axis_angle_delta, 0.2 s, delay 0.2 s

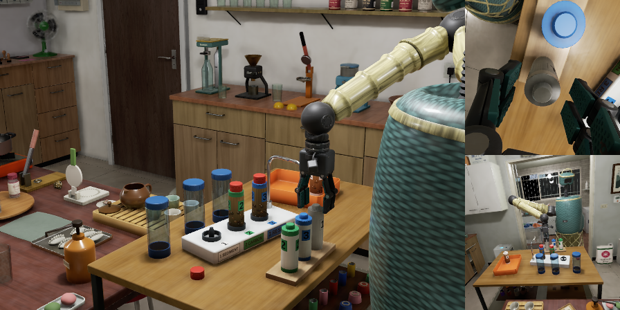R 531 -141 1037, -1 0 -100, 95 30 -1, 61. Base. Camera -453 936 1616, 74 -60 -29, -63 -78 -1

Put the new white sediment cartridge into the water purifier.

position: 0.0 -0.1 -2.7; rotation: 0.58 -0.81 0.11 0.1
base: 0.0 0.0 0.0
